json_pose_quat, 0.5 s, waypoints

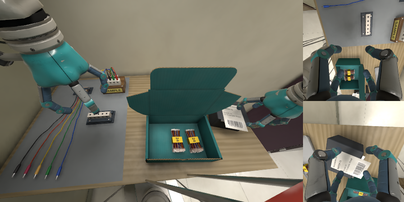R 208 -426 116, 15 -3 -99, -56 82 -12, 74, tips 0 -44 123, 44 0 123, 0 43 123, -44 0 123. L 338 84 243, 0 1 -100, 88 47 1, 73, tips 0 43 123, 43 0 124, 0 -43 124, -44 0 123. Base. Head -17 53. Camera 146 -22 437, 57 -18 -80, -30 -95 0
{"right": {"position": [0.208, -0.426, 0.116], "rotation": [0.069, -0.300, 0.951, -0.039], "gripper": 0.074, "thumb": [0.000, -0.044, 0.123], "index": [0.044, 0.000, 0.123], "middle": [0.000, 0.043, 0.123], "ring": [-0.044, 0.000, 0.123]}, "left": {"position": [0.338, 0.084, 0.243], "rotation": [0.003, -0.516, -0.856, -0.006], "gripper": 0.073, "thumb": [0.000, 0.043, 0.123], "index": [0.043, 0.000, 0.124], "middle": [0.000, -0.043, 0.124], "ring": [-0.044, 0.000, 0.123]}, "base": [0.000, 0.000, 0.000], "head": [-0.301, 0.929]}

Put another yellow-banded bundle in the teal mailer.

{"right": {"position": [0.377, -0.413, 0.107], "rotation": [0.077, -0.332, 0.940, -0.028], "gripper": 0.073, "thumb": [0.000, -0.043, 0.123]}, "left": {"index": [0.044, 0.000, 0.124]}}
